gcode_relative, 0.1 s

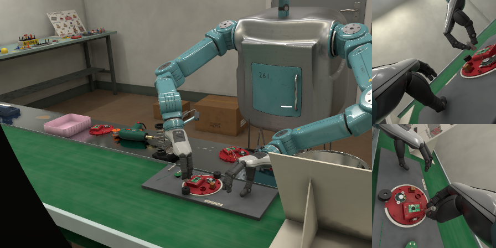R 617 -60 61, 1 0 -100, 63 78 0, 5, tips 15 36 125, 25 57 126, 6 57 125. L 592 106 45, 60 -14 -79, -77 17 -62, 59, tips 16 -10 121, 24 -84 125, 7 -84 126. Base. Camera 1399 627 624, -71 -61 -36, -63 77 -6

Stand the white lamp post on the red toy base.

T1 G91 G1 X-3.9 Y14.9 Z0.8 A0.0 B0.2 C0.7 S0.0
T2 G91 G1 X0.0 Y0.0 Z0.0 A0.0 B0.0 C0.0 S72.5
T2 M100 (thumb) 0.7 1.0 -0.1
